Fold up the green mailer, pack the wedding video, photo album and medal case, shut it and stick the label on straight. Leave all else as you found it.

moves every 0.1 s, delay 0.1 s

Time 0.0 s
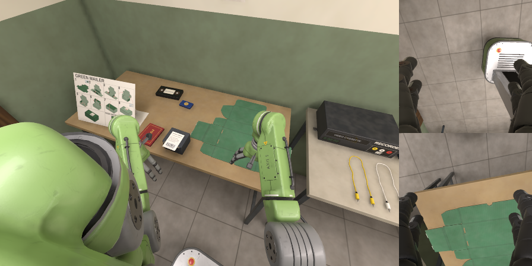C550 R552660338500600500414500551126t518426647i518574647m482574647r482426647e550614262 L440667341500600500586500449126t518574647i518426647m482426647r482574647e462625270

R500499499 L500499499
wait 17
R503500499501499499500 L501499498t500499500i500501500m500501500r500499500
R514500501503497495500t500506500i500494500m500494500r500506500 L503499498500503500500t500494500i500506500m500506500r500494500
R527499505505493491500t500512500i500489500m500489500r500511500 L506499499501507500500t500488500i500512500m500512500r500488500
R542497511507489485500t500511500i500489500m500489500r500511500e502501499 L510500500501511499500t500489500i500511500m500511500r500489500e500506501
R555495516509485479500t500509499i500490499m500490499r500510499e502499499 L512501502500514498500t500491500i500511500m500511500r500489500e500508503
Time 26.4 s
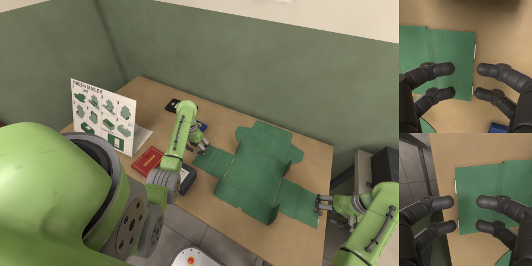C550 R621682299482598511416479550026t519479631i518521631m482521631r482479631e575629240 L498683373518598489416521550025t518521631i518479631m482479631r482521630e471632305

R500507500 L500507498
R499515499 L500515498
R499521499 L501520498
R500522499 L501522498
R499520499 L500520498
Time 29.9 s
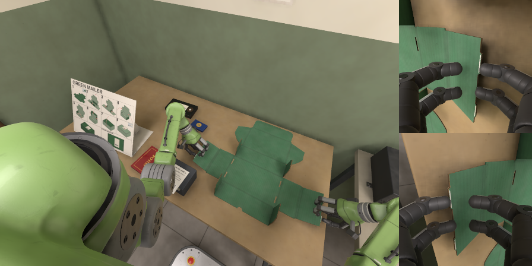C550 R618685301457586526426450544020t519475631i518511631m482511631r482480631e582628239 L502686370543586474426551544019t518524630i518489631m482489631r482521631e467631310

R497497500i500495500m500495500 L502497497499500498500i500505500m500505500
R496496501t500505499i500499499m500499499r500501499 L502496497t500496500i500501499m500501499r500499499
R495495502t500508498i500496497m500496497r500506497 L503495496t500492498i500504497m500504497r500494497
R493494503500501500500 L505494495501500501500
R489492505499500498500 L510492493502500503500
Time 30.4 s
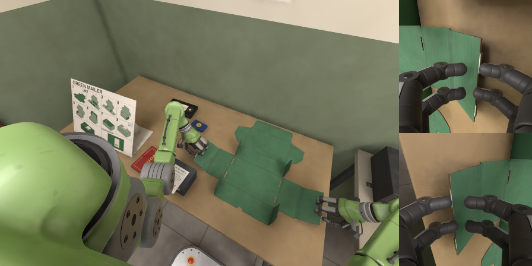C550 R617683301456586527426448544012t519478630i518506629m482506629r482484629e582627239 L502683370545585473427552544011t518522630i518494629m482494629r482517629e467630310

R484490507497500496500t500506500i500496499m500496499r500504500 L514489491502499504500t500494500i500504499m500504499r500496500
R481490509496501494500t500506501i500496499m500496499r500504500 L517490489503499505500t500495501i500504499m500504499r500496500
R480493510496500493500t500505501i500496498m500496498r500504499 L518493488504500507500t500496501i500504498m500504498r500496499e510506487
R481496510495500492500t500503502i500495498m500495498r500505498 L518495488505500508500t500497502i500505498m500505498r500495498e511506487
R483498509494500492500t500502502i500495498m500494497r500506497 L517498489505500509500t500497502i500505498m500506498r500494498e510505487
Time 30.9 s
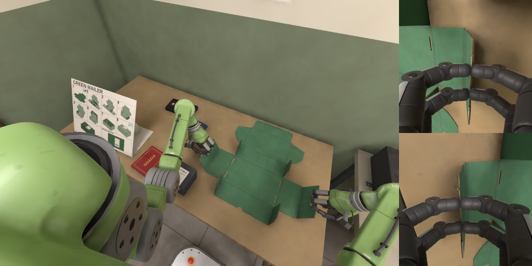C550 R611677305466592521421460546000t519487625i518501627m482502628r482488628e576626241 L509677366535592480422540547000t518513625i518499627m482499628r482512628e471630305

R483500509495500492500t500503502i500494497m500493497r500507497 L516500489505500509500t500497502i500506497m500506497r500493497e510504488
R484502508495500492500i500492496m500492496r500508497 L515502490505500509500t500496501i500508496m500507496r500492497e509504489
R484503508495500492500t500504502i500491496m500492496r500509497 L514504490504500509500t500496501i500509495m500508495r500491496e509504489
R484505508495500491500t500504501i500490495m500491495r500510496 L515505490504500508500t500496501i500510495m500509495r500490496e509505489
R484507508495500491500t500504500i500489494m500490494r500511495e492504501 L515507490505500509500t500496501m500510495e509507490
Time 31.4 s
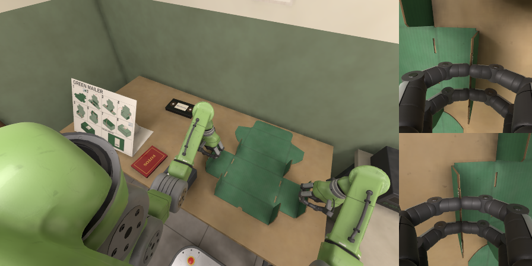C550 R604676310482598511416479550000t518489626i518501629m482500628r482489629e570627243 L517676362518598489416521550000t518511626i518499628m482500628r482511628e477631300

R483509509494500491500t500504500 L515509489505500509500
R484511508495500492500 L514510490505500508500t500496500i500512493r500490495
R486511507496500493500t500504500i500488493m500489494r500511495 L513511491504500507500t500496500m500511494r500489495
R491509504497500496500t500504500 L508510493502500505500
Lt500496500i500513493
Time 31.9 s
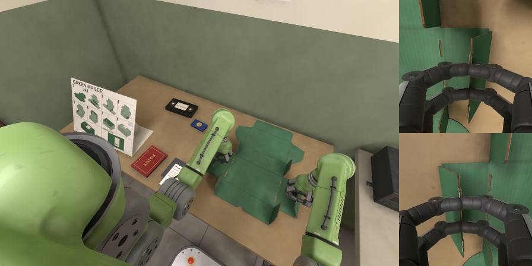C550 R596678315497600502414496551000t518490627i518502630m482500629r482490629e564627245 L524678358504600498414504551000t518510627i518498630m482500629r482511629e482633296

Rr500512494 L499505499500500500500t500496499
R500504499500500500500t500504499i500487492 Lr500488494
Lt500495499m500511493
hold
hold
R499507499t500501501i500492495m500494496r500508496 L499507498t500499500i500508495m500506496r500492496
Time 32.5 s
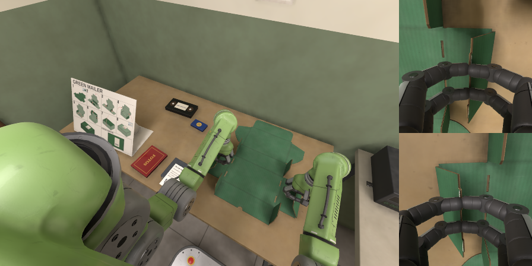C550 R596678315497600502414497551000t518490627i518502630m482500629r482490629e563627246 L525678358503600498414503551000t518509627i518498630m482500629r482511629e482633296

R497511501t500491504i500509500m500511501r500495500 L502511497t500509503i500492499m500489500r500505499
R494516502500500501500t500482504i500524501m500526502r500483501 L505516495499500499500t500517503i500476501m500474502r500516501
R492519504501500503500t500481504i500527501m500527502r500480502 L507519494498500497500t500520505i500473501m500474502r500519502
R491517504503500505500t500488502i500523501m500520501 L508517494498500495500t500513502i500477501m500480501r500516502
R491515503504500505500i500510500r500490501 L506515494497500494500i500490500r500511501
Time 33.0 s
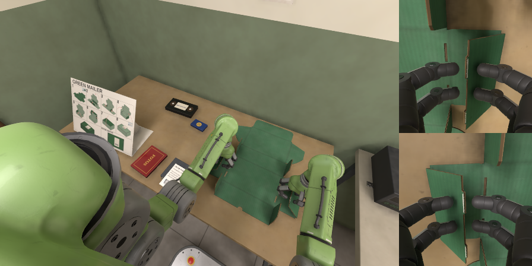C550 R593684316495600502414495551029t518475631i518521631m482520631r482477630e562629245 L527684355505600496414506551029t518524630i518479631m482480631r482523630e482634294

R492514501504500506500t500497502i500503500r500495501 L505514494497500494500t500502501i500497500r500507501
R493512502504500506500t500498501r500499500 L505512495497500494500t500501501r500501500
R495509502504500505500r500501500 L505510496497500494500t500501501r500498500
R496506502503500504500t500500499 L504506497497500495500t500500499
R496502502503500504500t500501499r500501500 L503502497497500496500i500502499m500502499r500498499
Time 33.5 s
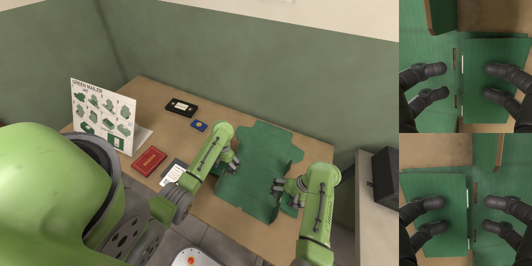C550 R589690318485598509415483551046t518469632i518531631m482530631r482469631e563631244 L531691353515598491415517550045t518531631i518470631m482470631r482532631e481637294

R497498501503500505500t500500499i500498499m500498499r500502499 L502498498498500496500t500497499i500507498m500506498r500494498
R499490500503500505500t500504499i500494498m500494498r500507498 L501490499498500495500t500494498i500510497m500509497r500490497
R500482499502500504500i500493498m500493498r500508498 L499482500498500495500t500500501i500498501m500498501r500501501
R504475496502500504500i500497499m500497499r500504499e505495500 L495476502497500496500t500502501
R509471493503500504500t500498501i500504502m500505501r500496502e507496499 L490471504497500496500m500494502
